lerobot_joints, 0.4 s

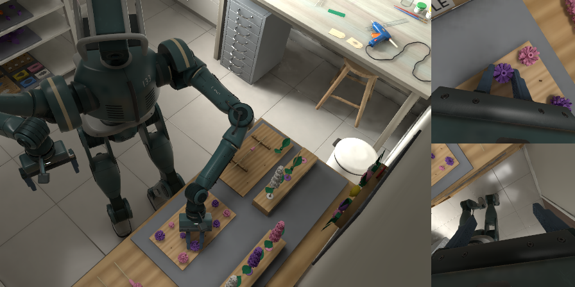R joints -2 122 30 117 -49 97 -141, 313 -314 385, 0 0 -100, 0 -100 0, 110. L joints 85 17 -113 83 -121 43 57, 573 6 39, 47 -26 -84, -47 -88 1, 33. Torso joints 377. Base. Camera 980 -279 1369, -46 35 -82, 51 85 8
{"right_j1.pos": -1.5, "right_j2.pos": 121.9, "right_j3.pos": 30.1, "right_j4.pos": 116.9, "right_j5.pos": -48.9, "right_j6.pos": 96.9, "right_j7.pos": -141.3, "right_grip.pos": 100, "left_j1.pos": 85.3, "left_j2.pos": 17.1, "left_j3.pos": -113.0, "left_j4.pos": 82.8, "left_j5.pos": -120.9, "left_j6.pos": 42.8, "left_j7.pos": 56.9, "left_grip.pos": 30, "t1.pos": 377.4, "forward.pos": 0.0, "left.pos": 0.0, "turn_left.pos": 0.0}

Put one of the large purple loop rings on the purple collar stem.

{"right_j1.pos": -1.4, "right_j2.pos": 122.0, "right_j3.pos": 30.2, "right_j4.pos": 116.6, "right_j5.pos": -48.7, "right_j6.pos": 97.1, "right_j7.pos": -141.4, "right_grip.pos": 100, "left_j1.pos": 90.5, "left_j2.pos": 19.5, "left_j3.pos": -112.4, "left_j4.pos": 87.6, "left_j5.pos": -116.9, "left_j6.pos": 45.2, "left_j7.pos": 56.0, "left_grip.pos": 27, "t1.pos": 375.4, "forward.pos": -0.2, "left.pos": 0.0, "turn_left.pos": 0.0}
